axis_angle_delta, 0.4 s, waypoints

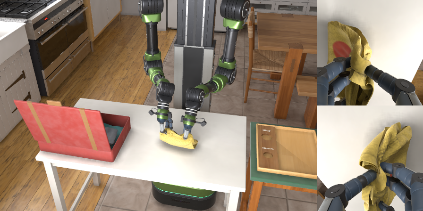R 477 -48 119, 0 14 -99, -98 19 3, 2, tips 0 2 142, 12 23 144, -12 20 147. L 498 57 117, 0 -14 -99, 100 3 0, 5, tips 0 -2 142, 12 -27 145, -12 -21 146. Base. Camera 1835 265 1232, -80 -21 -56, -24 97 -1

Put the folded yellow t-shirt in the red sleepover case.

right position: -1.9 0.2 3.0; rotation: 0.18 -0.70 0.69 2.3; gripper: 0.0; thumb: 0.0 2.1 -1.5; index: 0.0 -1.6 -0.5; middle: 0.0 -2.7 -1.2
left position: -2.3 0.2 3.0; rotation: -0.19 -0.42 0.89 2.3; gripper: 0.0; thumb: 0.0 -2.1 -1.5; index: 0.0 1.8 -0.6; middle: 0.0 2.7 -1.1
base: 0.0 0.0 0.0
